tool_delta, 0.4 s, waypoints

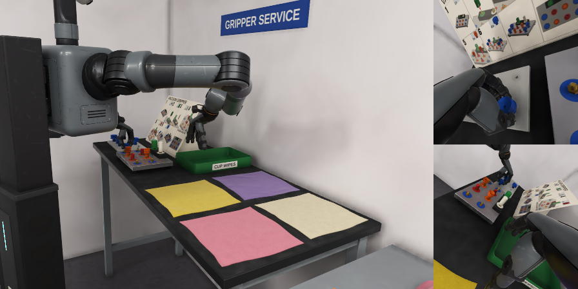R -67 305 1272, -1 100 0, -53 -1 85, 96, tips 17 -13 122, 29 106 123, 6 107 125, -18 107 121. L -444 412 1609, 0 100 0, -44 0 -90, 24, tips 16 -27 122, 25 -67 124, 6 -68 124, -13 -40 61. Base. Camera 452, 1 24 97, 100 -4 0

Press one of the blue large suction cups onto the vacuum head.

R500500500t500500500r500500500 L500500494500500500487t504471489i499516495m500515494r500499497 B500500500
